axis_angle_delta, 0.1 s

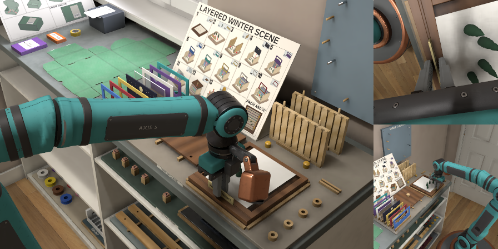R 485 11 53, 0 0 -100, 96 29 0, 14. Base. Camera 61 -754 875, 33 74 -58, 91 -40 -1

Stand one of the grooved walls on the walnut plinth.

position: 0.7 0.3 3.2
base: 0.0 0.0 0.0
